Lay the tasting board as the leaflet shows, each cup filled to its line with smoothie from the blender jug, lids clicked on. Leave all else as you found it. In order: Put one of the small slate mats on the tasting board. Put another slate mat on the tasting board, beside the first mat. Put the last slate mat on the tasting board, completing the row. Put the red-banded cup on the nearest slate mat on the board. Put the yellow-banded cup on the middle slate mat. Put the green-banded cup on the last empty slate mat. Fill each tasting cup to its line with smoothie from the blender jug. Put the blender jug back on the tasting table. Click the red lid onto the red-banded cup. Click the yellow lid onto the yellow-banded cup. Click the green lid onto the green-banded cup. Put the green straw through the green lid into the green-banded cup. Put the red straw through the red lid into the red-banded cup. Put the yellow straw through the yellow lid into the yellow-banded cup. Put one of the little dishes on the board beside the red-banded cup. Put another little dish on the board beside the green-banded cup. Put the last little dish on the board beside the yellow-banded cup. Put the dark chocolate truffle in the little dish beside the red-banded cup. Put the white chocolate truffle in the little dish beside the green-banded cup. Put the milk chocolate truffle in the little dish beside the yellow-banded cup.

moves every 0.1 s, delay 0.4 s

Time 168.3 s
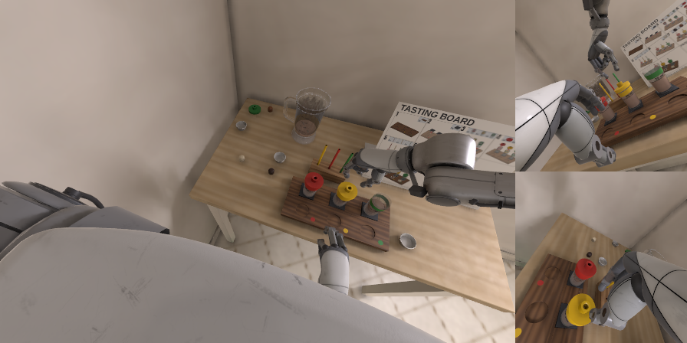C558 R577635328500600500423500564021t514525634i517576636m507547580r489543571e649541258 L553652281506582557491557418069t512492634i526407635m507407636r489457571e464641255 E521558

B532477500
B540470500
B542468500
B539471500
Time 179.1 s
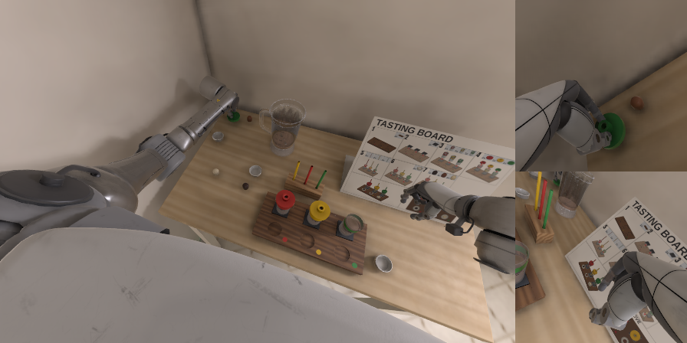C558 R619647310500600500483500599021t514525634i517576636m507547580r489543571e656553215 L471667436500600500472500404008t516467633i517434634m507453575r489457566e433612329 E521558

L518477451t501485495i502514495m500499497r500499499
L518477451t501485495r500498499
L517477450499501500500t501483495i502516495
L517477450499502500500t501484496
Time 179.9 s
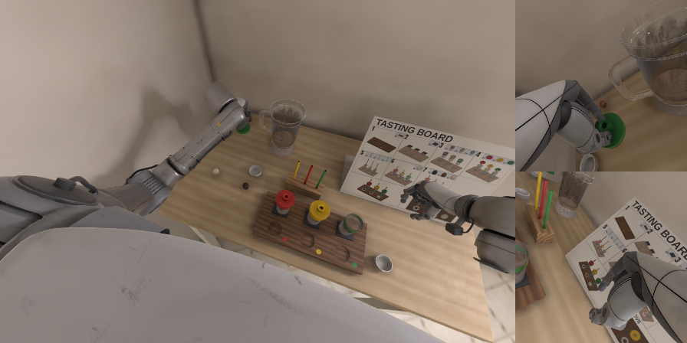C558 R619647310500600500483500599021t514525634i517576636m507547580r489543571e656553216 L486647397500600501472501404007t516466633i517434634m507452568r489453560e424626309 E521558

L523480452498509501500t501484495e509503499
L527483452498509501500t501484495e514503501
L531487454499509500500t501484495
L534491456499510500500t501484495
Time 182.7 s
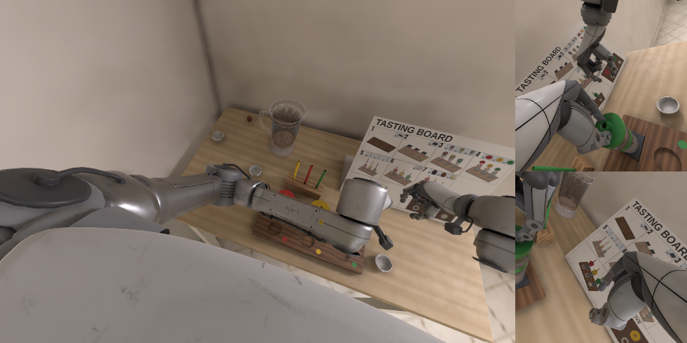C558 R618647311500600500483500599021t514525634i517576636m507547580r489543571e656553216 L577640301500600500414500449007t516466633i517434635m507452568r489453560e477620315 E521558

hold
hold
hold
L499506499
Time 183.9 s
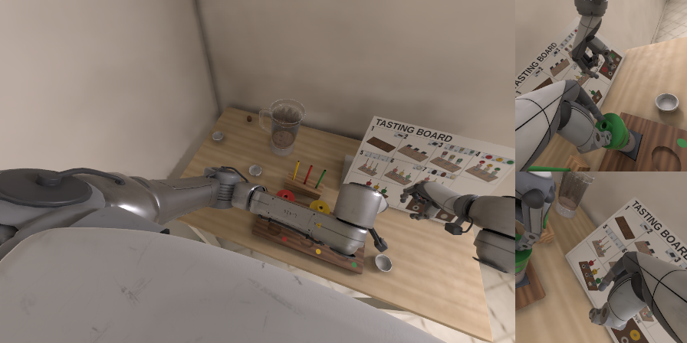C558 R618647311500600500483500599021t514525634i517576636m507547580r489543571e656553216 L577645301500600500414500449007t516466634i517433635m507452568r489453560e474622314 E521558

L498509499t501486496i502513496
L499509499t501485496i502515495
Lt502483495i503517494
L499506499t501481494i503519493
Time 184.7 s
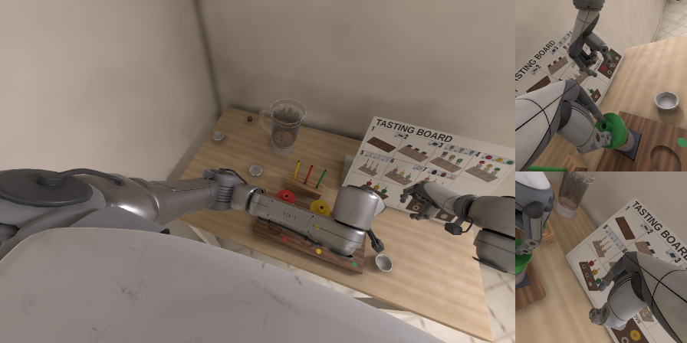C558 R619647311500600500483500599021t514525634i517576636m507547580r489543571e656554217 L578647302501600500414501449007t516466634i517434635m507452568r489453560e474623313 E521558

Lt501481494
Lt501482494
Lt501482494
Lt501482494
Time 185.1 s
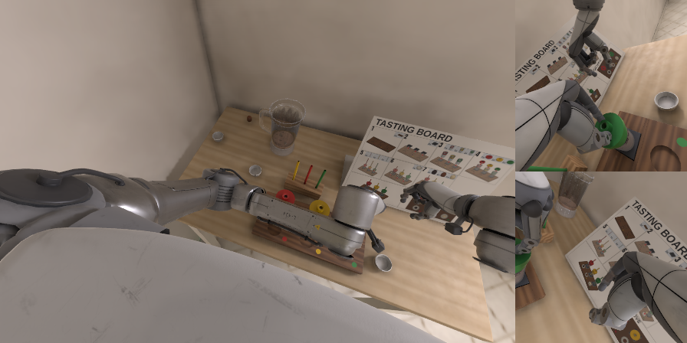C558 R619647311500600500483500599021t514525634i517576636m507547580r489543571e656553216 L577647301500600500414500449007t516466634i517435635m507452568r489453560e474623313 E521558

Lt501482494
Lt501482494
Lt501482494
Lt501482494
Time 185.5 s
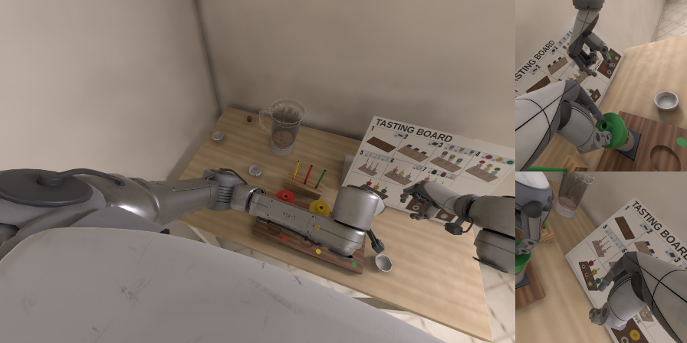C558 R619647311500600500483500599021t514525634i517576636m507547580r489543571e656553216 L577647301501600500414500449006t516466634i517435635m507452568r489453560e474623313 E521558

Lt501486496i502514495
L498499500t500495499i501505499
L498497500t500501500i500499500
L499496500
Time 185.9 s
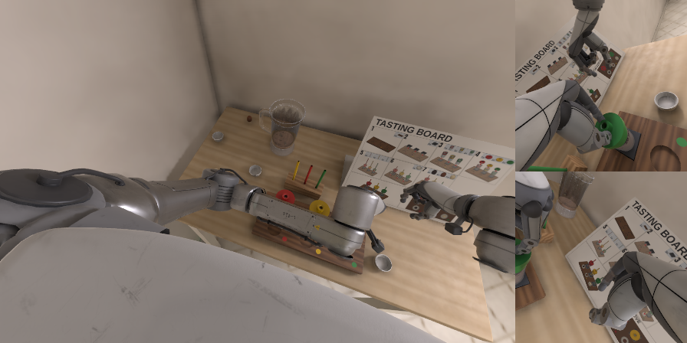C558 R619647311500600500483500599021t514525634i517576636m507547580r489543571e656553216 L577647301501600500414500449006t516466634i517435635m507452568r489453560e474623313 E521558

L499495499
Lt500501500i500499500
L499497499t500503500i500497500
L499490500t499507500i500493500m500501503r500501503e505494506
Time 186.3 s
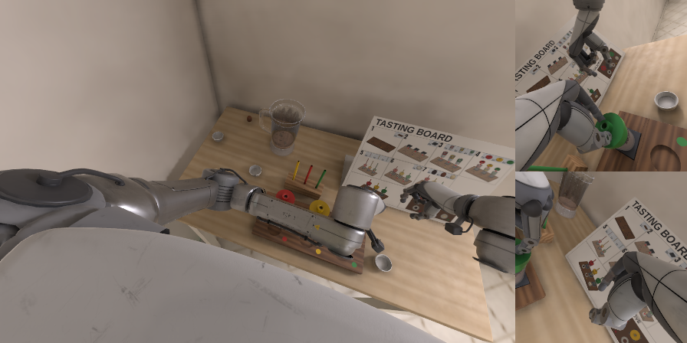C558 R618647311500600500483500599021t514525634i517576636m507547580r489543571e656553216 L577647301500600500414500449008t516467634i517433635m507452568r489453560e474623313 E521558

L498481501i499492500m500503505r500503506
L493473509m500501507r500503507
L487468519m500500507r500502507
L481471532500499501500m500499506e489486523
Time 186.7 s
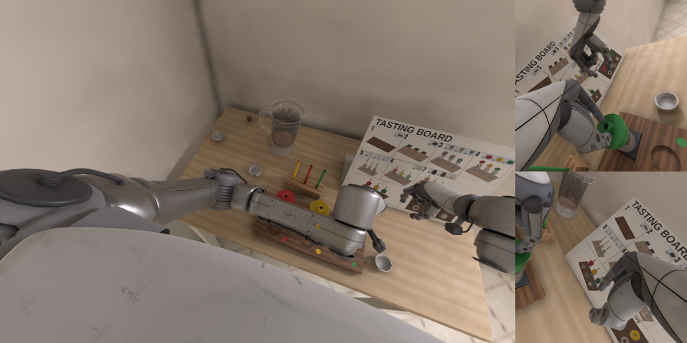C558 R618647311500600500483500599021t514525634i517576636m507547580r489543571e656553216 L577646301500600500414500449011t515469634i517432635m507452568r489453560e474623313 E521558

L476478541500498501500r500500503e479477535
L474484545500498500500m500500502e471476536
L473487546500498500500m500500502e469481528
L474489543500498500500
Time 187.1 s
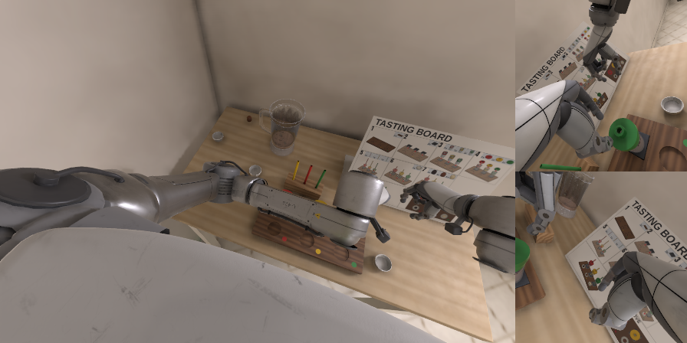C558 R618647311500600500483500599021t514525634i517576636m507547580r489543571e655553216 L574636306501600500414500449020t514475634i516424635m507454576r489457568e474619318 E521558

L476489540
L481491532500499500500
L486494523500499500500
L492497513
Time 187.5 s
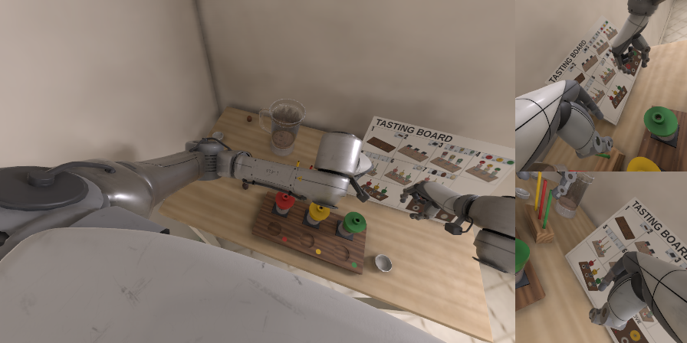C558 R618647310500600500483500599021t514525634i517576636m507547580r489543571e656553216 L565628323500600500416500446020t514475634i516423635m507454579r489457571e463611330 E521558

L496498504
hold
hold
hold
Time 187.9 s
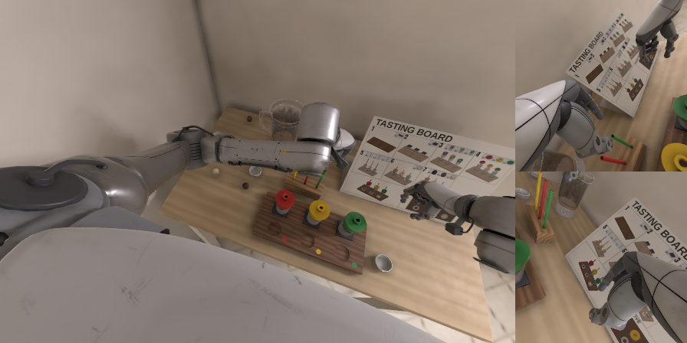C558 R619647310500600500483500599021t514525634i517576636m507547580r489543571e656553216 L557625338500600500416500445020t514475634i516423635m507453580r489457571e453607335 E521558

hold
L499511498t500498500i500503500
L499523497t500496500i500504500
L498528497i500505500
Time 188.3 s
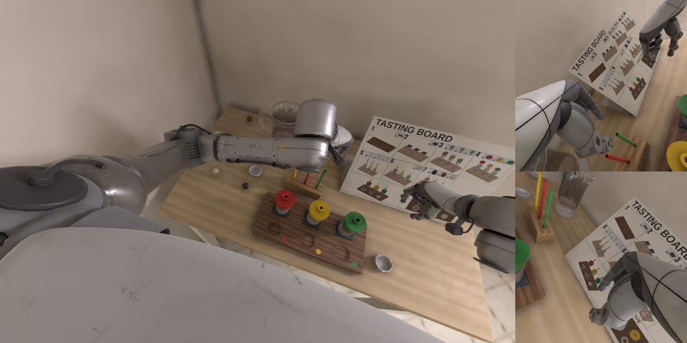C558 R619647310500600500483500599021t514525634i517576636m507547580r489543571e656553216 L556625339500600500417500445020t514475634i516423635m507453580r489457571e452607335 E521558

L498527498t500497500i500504500
L498525499t500501500i500501500
L498521499t500493498i501508498m500500499r500500499
L498512500t500500501i500501500m499500500r500500501
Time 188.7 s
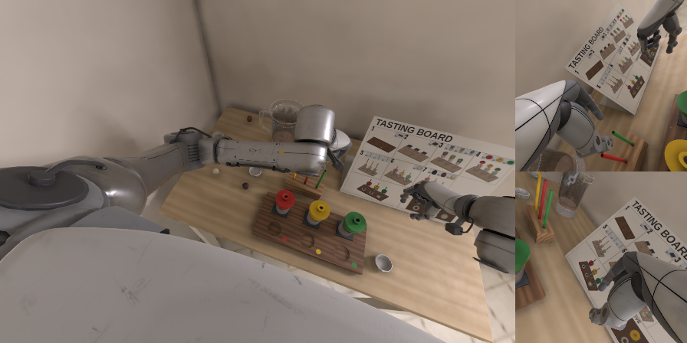C558 R619647310500600500483500599021t514525634i517576636m507547580r489543571e656553216 L556629338500600500417500445017t515473634i516425635m507453580r489457571e452609334 E521558

Lt500501500r500500501
L499499499t500493498i501507498m500499499r500500499
Lt500499500i500499500m500499500r500500499
Lt500497500i500503500
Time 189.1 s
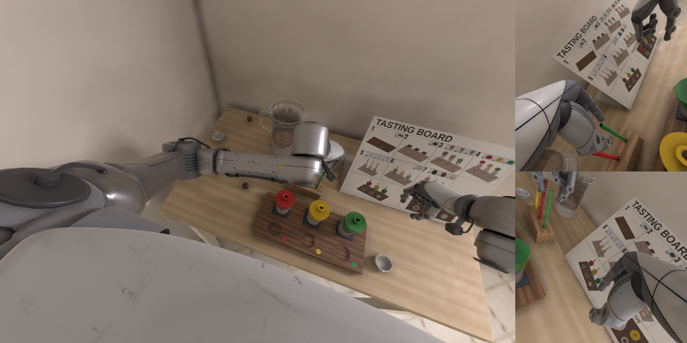C558 R619647310500600500483500599021t514525634i517576636m507547580r489543571e656553216 L556640338500600500417500445012t515470633i516430635m507453580r489457571e449613330 E521558

Lt500493498i501507498m500500497r500499497
Lt500500501i500500501m500500501r500500501
Lt500500501i500500501
Li499499502m500500502
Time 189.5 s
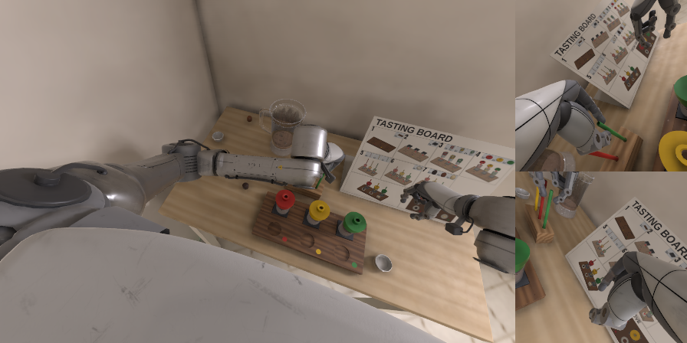C558 R619647310500600500483500599021t514525634i517576636m507547580r489543571e656553216 L556641338500600500417500445006t516466633i517435634m507453579r489457571e449614329 E521558

Lt500497501i500503501
Lt500496500i500505500
Lt501496500i501506500
Lt501495500i501506500
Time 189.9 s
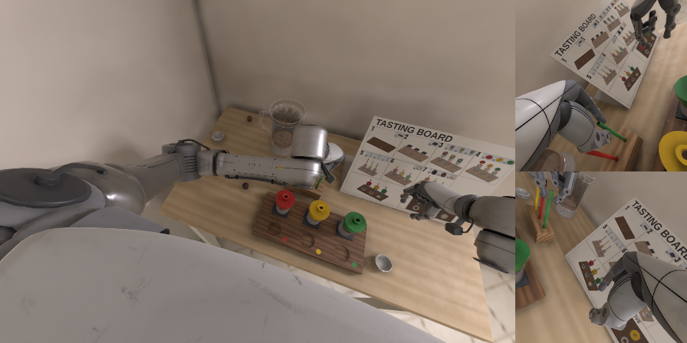C558 R619647310500600500483500599021t514525634i517576636m507547580r489543571e656553216 L556641338500600500417500445005t516465634i517435635m507453580r489457571e449614329 E521558

Lt500499500i500503499
Lt500495498i501506497m500500498r500500498
Lt500493497i501507496m500500496r500500497
Lt501489497i501507497r500500497
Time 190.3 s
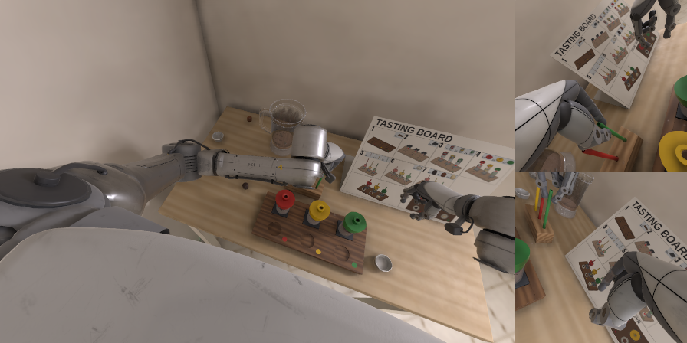C558 R619647310500600500483500599021t514525634i517576636m507547580r489543571e656553216 L556641338500600500417500445000t517462634i517439636m507453580r489457571e449614329 E521558

Lt501490498i501509498m500500497r500500497
L498492500t501492498m500500497r500500497
L498480500t501493498i502511497m500500497r500500497e504490509
L500467498t501492498m500500497r500500497e509485514
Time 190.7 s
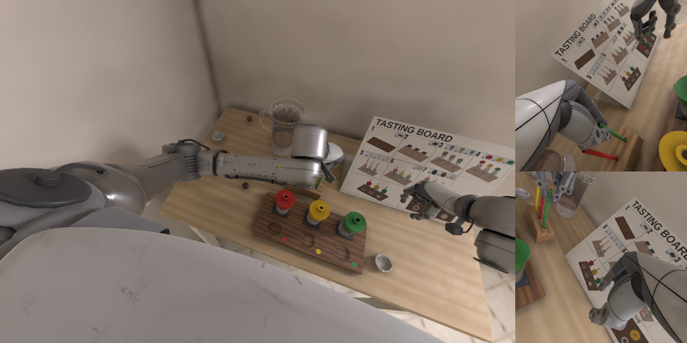C558 R619647310500600500483500599021t514525634i517576636m507547580r489543571e656553216 L556641338500600500417500445000t517461634i518441636m507453578r489457570e449614329 E521558

L502457496t501492498m500500497r500499497
L509455488
L519459478500501500500m500499498r500499499
L528465468500502500500m500499498r500499499
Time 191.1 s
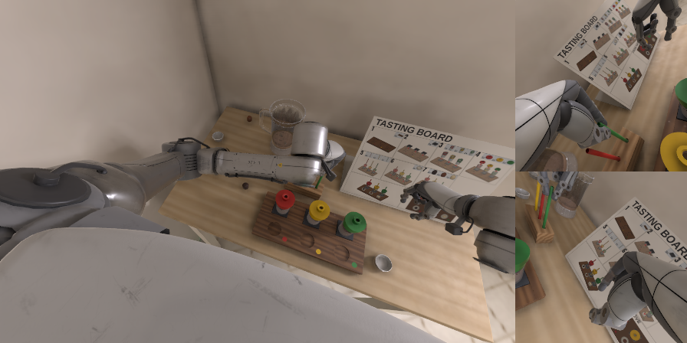C558 R619647310500600500483500599021t514525634i517576636m507547580r489543571e656553216 L556638338500600500417500445000t517460634i517441636m507453574r489457566e449612331 E521558

L532471462500503501500e549484502
L533476461e546471509
L532479463500502500500e541458515
L527482469e534456515
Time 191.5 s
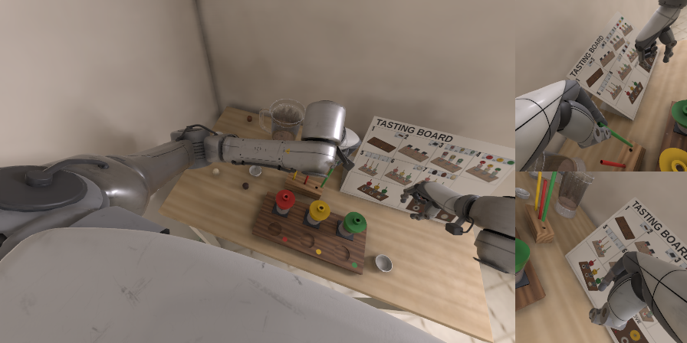C558 R619647310500600500483500599021t514525634i517576636m507547580r489543571e656553216 L561620333501600500416500445000t517461635i518441636m507452571r489456563e459606335 E521558

L520486475e528463510
L512491484499501499500e517476506
hold
L499498498
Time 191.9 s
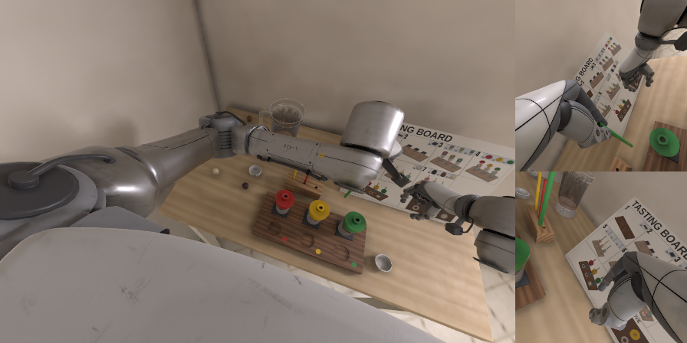C558 R618647310500600500483500599021t514525634i517576636m507547580r489543571e655553216 L575610318500600500415500448000t517461635i518441636m507452569r489455562e478594339 E521558

hold
hold
L497501493e501492503
L495503487e502487505
